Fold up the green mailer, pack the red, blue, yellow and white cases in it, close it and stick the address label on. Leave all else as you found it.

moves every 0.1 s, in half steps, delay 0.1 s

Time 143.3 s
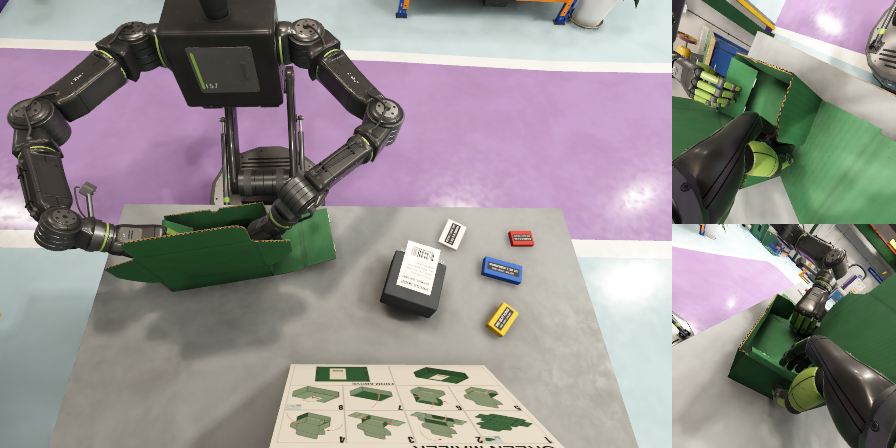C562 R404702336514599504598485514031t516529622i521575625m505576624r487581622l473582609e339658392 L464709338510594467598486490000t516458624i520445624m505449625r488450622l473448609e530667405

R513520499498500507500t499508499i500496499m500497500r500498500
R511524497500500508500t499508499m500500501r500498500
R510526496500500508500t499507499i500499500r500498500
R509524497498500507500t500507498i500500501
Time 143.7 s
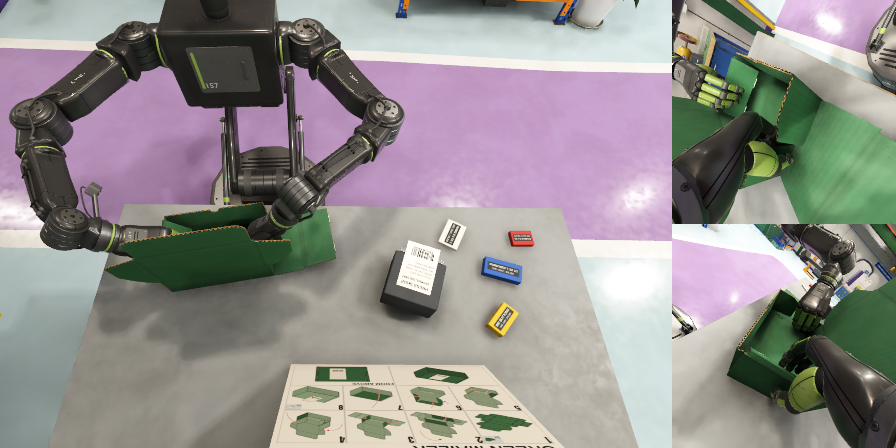C562 R405703336510599502598490515034t515525624i521573625m505575625r487578622l473574609e340657392 L464709338510594467598486490000t516458624i519445624m505449625r488450622l473448609e530667405

Rt500508498r500498500
Rt500511498i500498500
Rt501516496i500495499m499497499r500498500
Rt501519496i500494499m499496499r500497499
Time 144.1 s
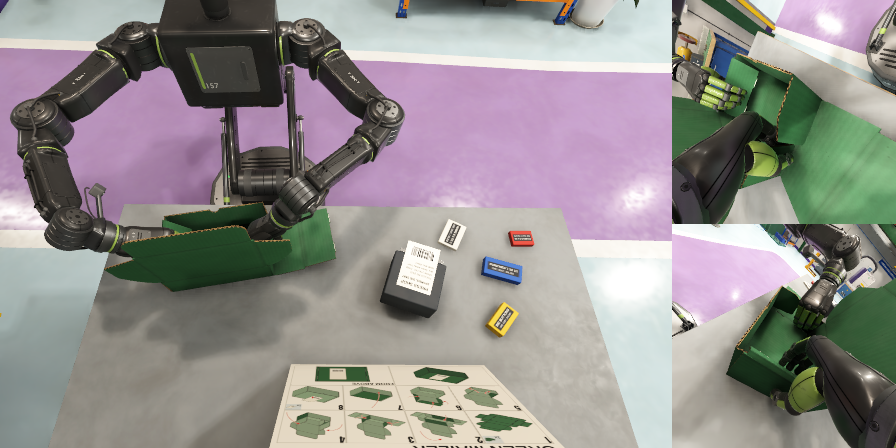C562 R406704336509600501599491515037t515523624i521575625m505576625r488576622l473574609e341657391 L464709338510594467598486490000t516458624i519445624m505448625r488450622l473448609e530667405

R503508500t501519495
R503500500t502521495i499493499
R504498501t502520495m500495499r500498500e501508499
Re501526496
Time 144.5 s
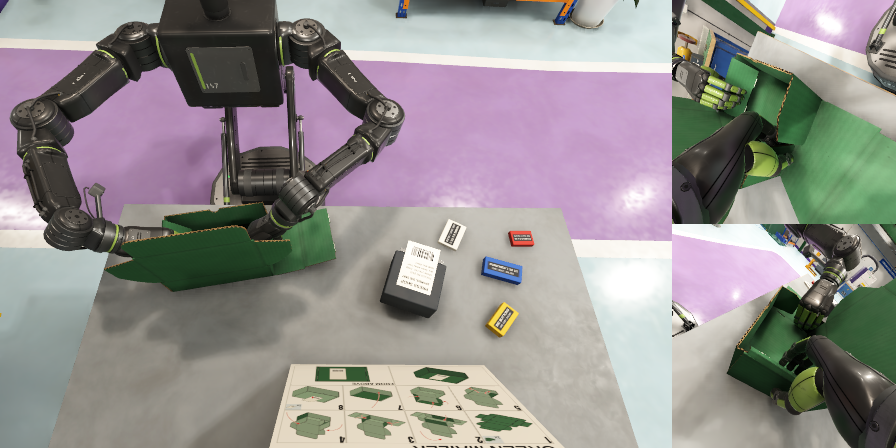C562 R406704336508600502599492515036t515525624i521575625m504577625r487575621l473574609e341658391 L464709338510594467598486490000t516458624i519445624m505449625r488450622l473448609e530667405

Rt502516496i500494499e503536494
Rt502513497i500495499m500496499e507536496
R504500501t501512497e509540497 Le499512499
Rt502511498i500496500e513552496
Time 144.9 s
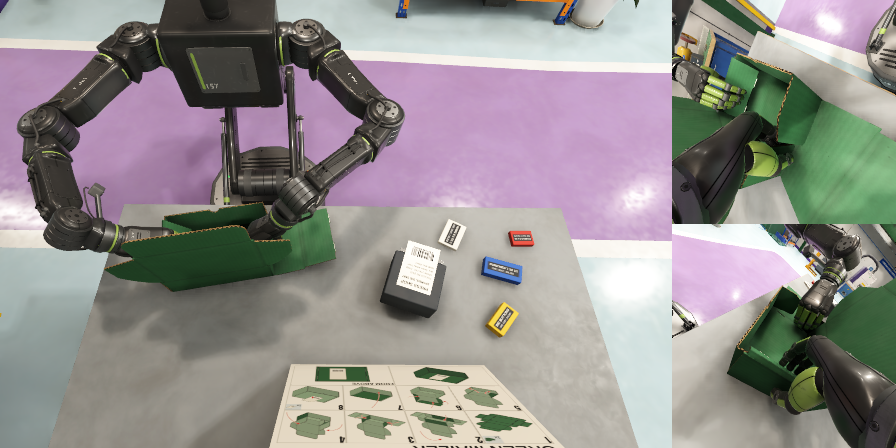C562 R406704336508600501598492515036t515524624i521575625m504576624r487574621l473574609e341665391 L464709338510594467598486490000t516458624i519445624m505449625r488450622l473448609e530667405

Re513546499
R503500500e514536497
Rt501510498i500497500e517536497
Rt501509498e518536499
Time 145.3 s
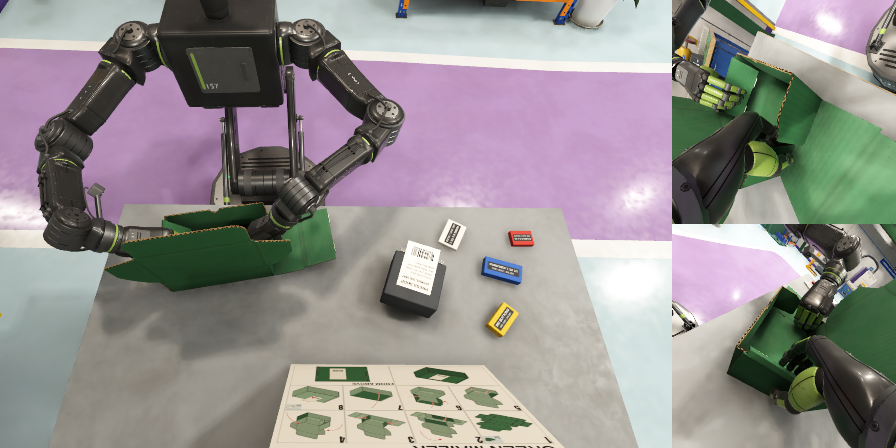C562 R406704336508600501598492515036t516524624i521575625m504576624r487574621l473574609e344674391 L464709338510594467598486490000t516458624i519445624m505449625r488450622l473448609e530667405

R503500500500498497500t501506499i500498500m500498500r500499500e518532499
R501494499493490487500t500501500i500499500m500499500r500499500e510528502
R500490500488488481500t500501500
R499488504489504483500i500499500
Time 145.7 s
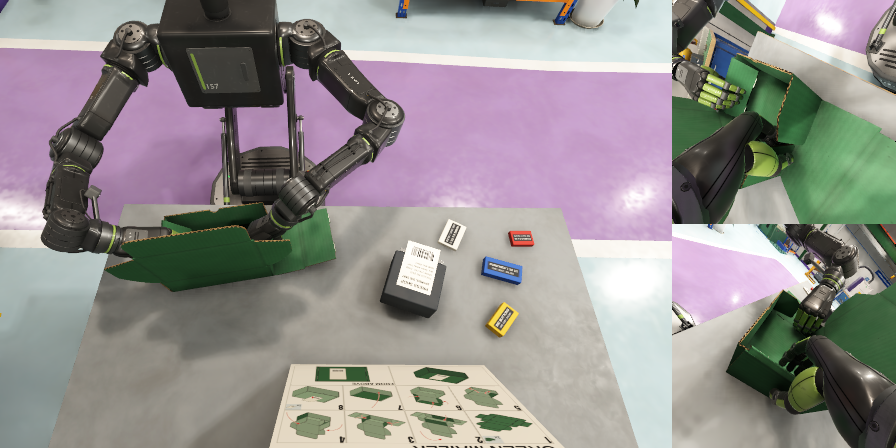C562 R406703335514599499597486520038t517523624i521576626m504575624r487573621l473574609e346679391 L464709338510594467598486490000t516458624i519445624m505449625r488450622l473448609e530667405

R497488506495522486500
R496490507499530487500
R496490510499532487500
R496492510499532487500t500504500m500499500
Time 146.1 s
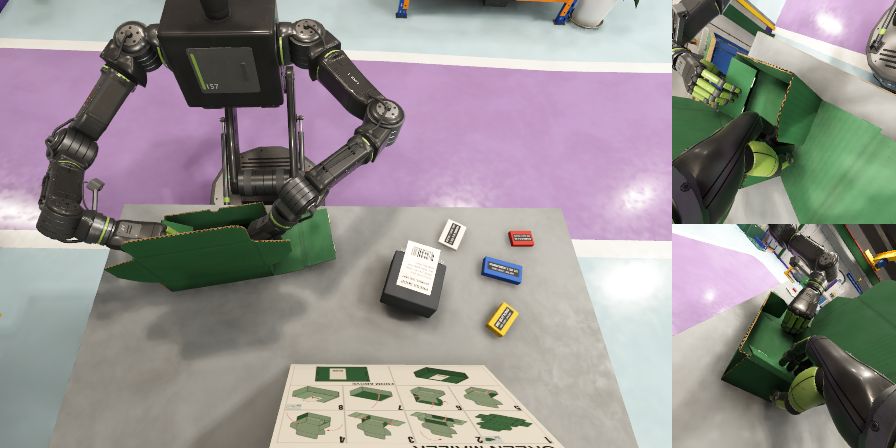C562 R406701336524597492597477505039t515522625i521576626m504575624r487573621l473574609e339685396 L464709338510594467598486490000t516458624i519445624m505449625r488450622l473448609e530667405

R496492510497530489500t501504500
R496492510497530489500t502505499
R496492510496530487500i500498500e457510536
R496492510492532486500t502505499e457510539
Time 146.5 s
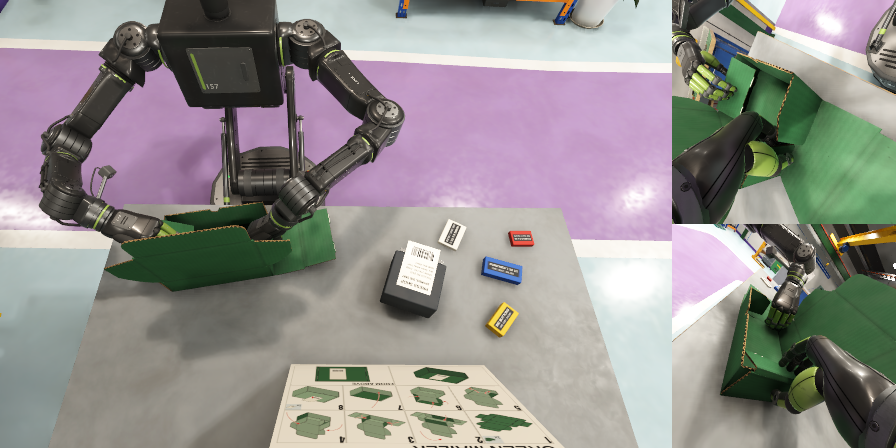C562 R405700338530594482592467481037t514523624i521574626m504575625r487574622l473574609e327690405 L464709338510594467598486490000t516458624i519445624m505449625r488450622l473448609e530667405

R494490511489532486500t503505499m500498500r500498500
R494490511487532487500t503505499
R496490510487532487500t503505499
R496492510487532487500t503505499m500498499r500498499
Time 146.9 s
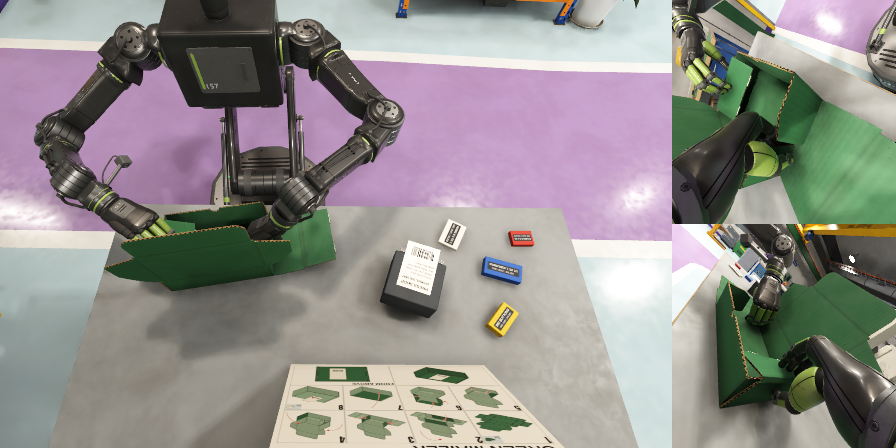C562 R404698340532589467583457465035t514524624i521573626m504575625r487574622l473574609e321692412 L464709338510594467598486490000t516458624i519445624m505449625r488450622l473448609e530667405

R497492508489530489500
R497494508490530490500t503504499r500501500
R498496507493530493500
R497498506494530494500m500498501
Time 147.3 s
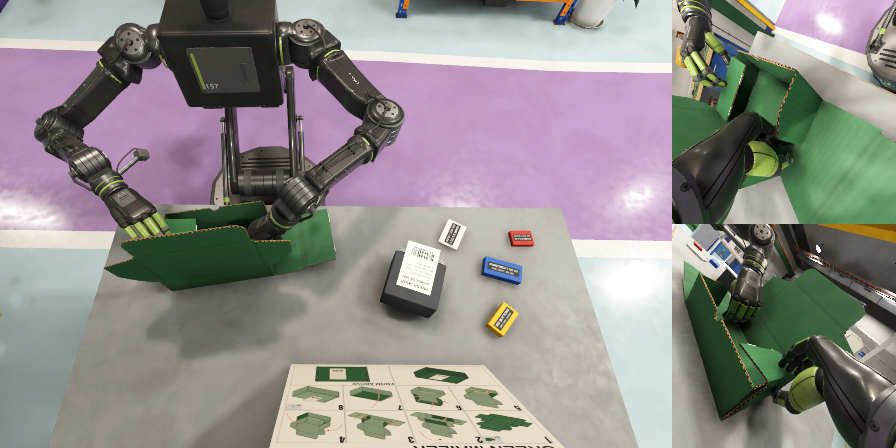C562 R402696341530583452569447451032t515526623i521574626m504573624r487573621l473574609e316695419 L464709338510594467598486490000t516458624i519445624m505449625r488450622l473448609e530667405

R499498504496532496500t503502500m500499500
R499498504496532496500t503501500m500499500
R497498503496532496500
R497498503497532497500t502500500
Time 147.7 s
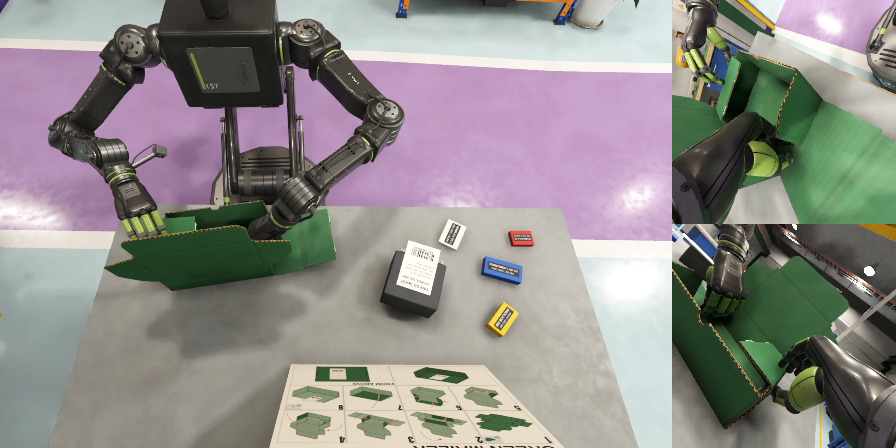C562 R401695342520579442552441438030t516527623i521573626m504572624r487573621l473574609e321704421 L464709338510594467598486490000t516458624i519445624m505449625r488450622l473448609e530667405

R497500503500530500500t502499501
R499500501503530500500t501499501
R499502501503532500500
R499502501501532501500t501499500
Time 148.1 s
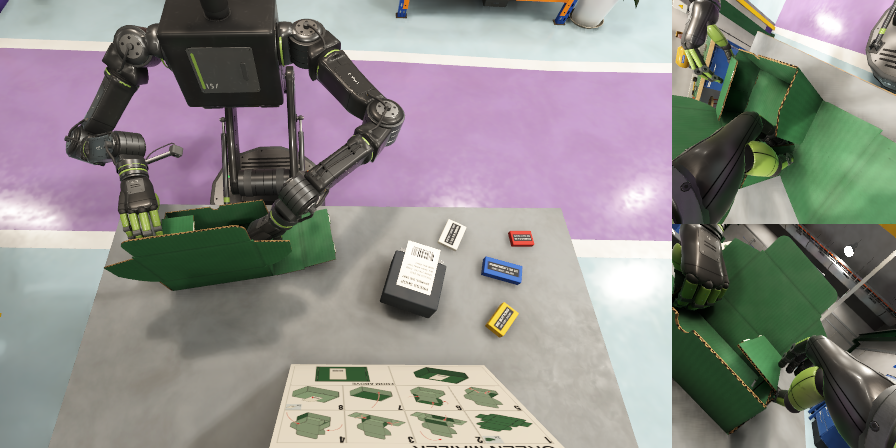C562 R400695342509578439538440429031t517526624i521573626m504572624r487573621l473574609e327709420 L464709338510594467598486490000t516458624i519445624m505449625r488450622l473448609e530667405

R499504501504528501500
R500508500513516504500t500499500
R503512500520506506500
Rt500498500
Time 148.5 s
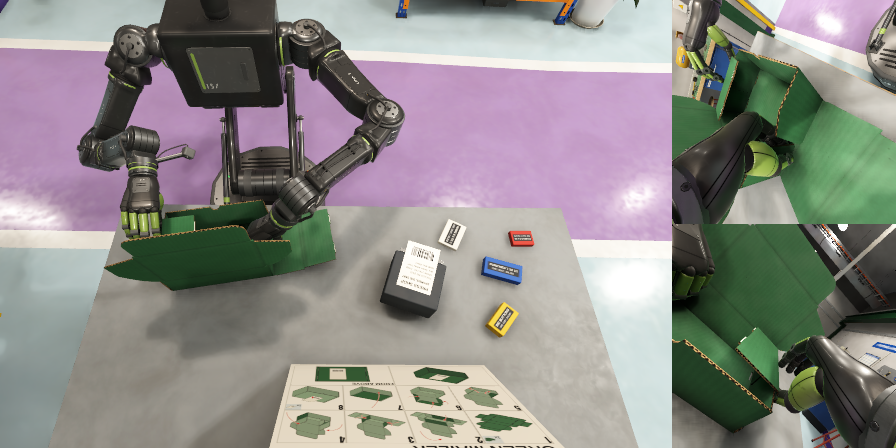C562 R399695343498581442527445421032t516526624i521574626m504572624r487573621l473574609e335712416 L464709338510594467598486490000t516458624i519445624m505448625r488450622l473448609e530667405

hold
hold
R500510500506498503500t501498500i500499499m500501500r500501500l500501500
R499510501508496503500t501494500i500502499m500505500r500505500l500504500
R497508503508496503500t501493500i500502499
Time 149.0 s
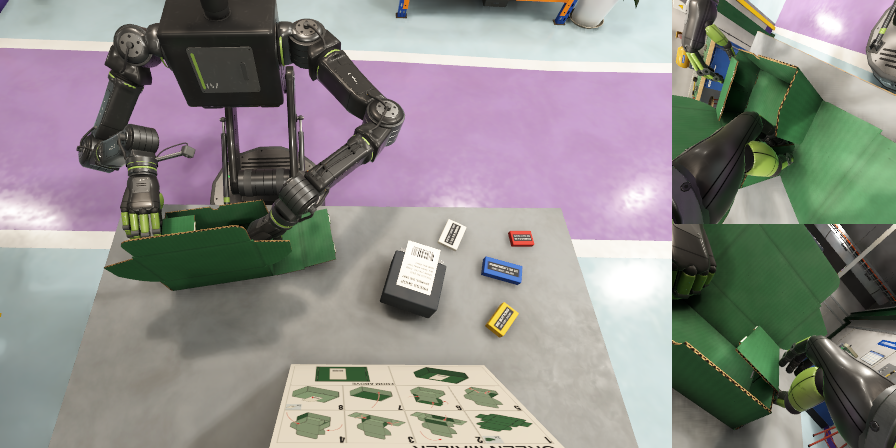C562 R400696343498583445527447420035t516524624i521576626m504572624r487574621l473574609e335711414 L464709338510594467598486490000t516458624i519445624m505448625r488450622l473448609e530667405

R499508504t500492500i500502500m500505500r500505500l500506500
R499506504506496503500t499494500i501501500m500504501r500503500l500506500
R499506504508496503500t499493500i501503500m500506501r500505500l500507500
R499504504508498503500l500504500
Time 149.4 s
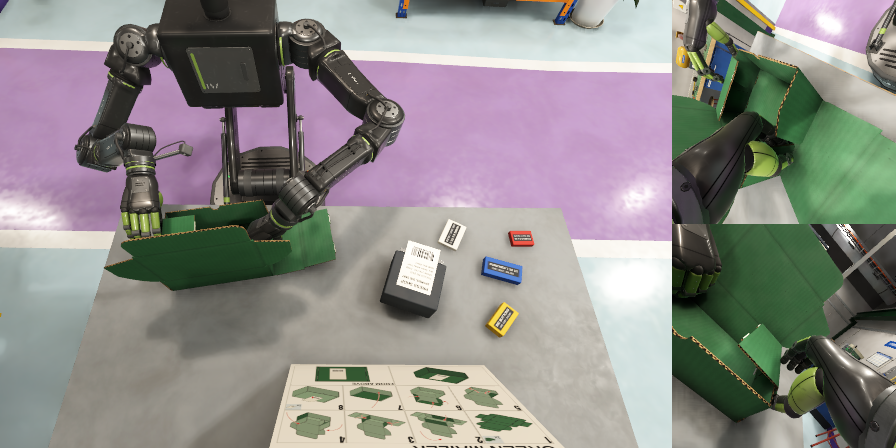C562 R399696344498585447530450419049t516515624i520582625m504578624r487579621l473581609e334710414 L464709338510594467598486490000t516458624i519445624m505448625r488450622l473448609e530667405

R500504503508500503500t499495500i501503500m500506500r500505500l500505500
R500504503508500503500
R500502506507500502500t500495500i501503500m500505500r500505500l500504500
R500502506507500502500i501502501l501500500
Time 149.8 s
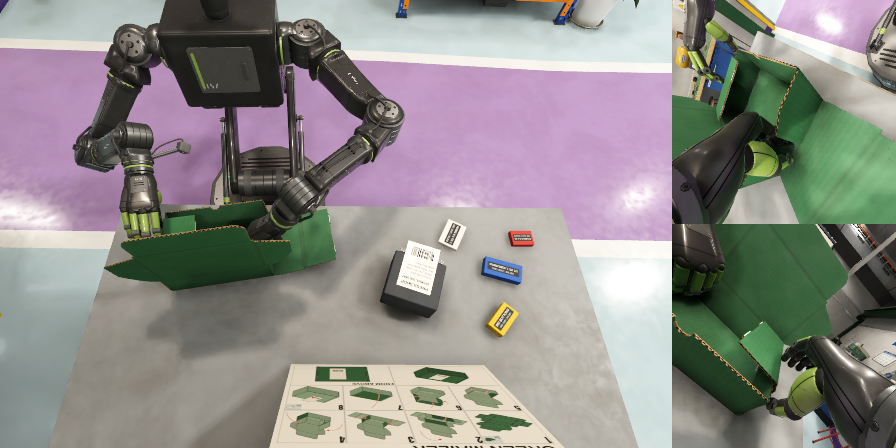C562 R398697346497588452531455416062t515509624i521587625m504585625r487585621l472588609e334709413 L464709338510594467598486490000t516458624i519445624m505448625r488450622l473448609e530667405

R500502503507500504500t500495500i501503501m500504500r500505500l500503499
R500502503507500504500t500496500i501502501m500503500l500503499
R501502504507502502500t500495500i501504500m500505500r500505500l499505498
R501502504507502502500i501503500l500504499
